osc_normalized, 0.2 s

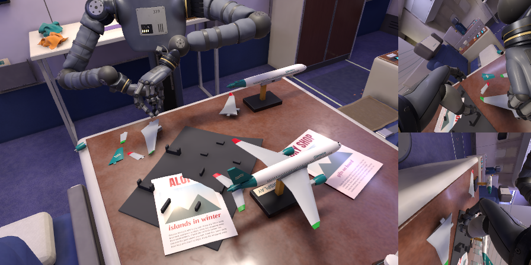R 460 -2 794, 59 36 -72, -53 85 0, 2, tips 15 37 125, 24 52 126, 7 55 126, -10 40 66, -21 39 60. L 551 9 898, 30 -14 -94, -56 78 -29, 74, tips 15 -2 124, 23 -91 125, 6 -91 125, -10 -40 66, -21 -39 59. Base. Camera 1420 190 1444, -78 -2 -62, 3 100 -7

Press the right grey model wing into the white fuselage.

[-0.006, 0.010, -0.004, 0.000, 0.000, 0.000, 1.00, 0.000, 0.020, 0.000, 0.000, 0.000, 0.000, 0.000, -0.013, 0.000, 0.000, 0.000, 0.000, 0.000, 0.000, 0.000, -0.062, -0.007, -0.193, 0.141, 0.087, -0.158, -0.53, 0.000, 0.000, 0.000, 0.000, 0.000, 0.000, 0.000, 0.000, 0.000, 0.000, 0.000, 0.000, 0.000, 0.000, 0.000, 0.000, 0.000, 0.000]
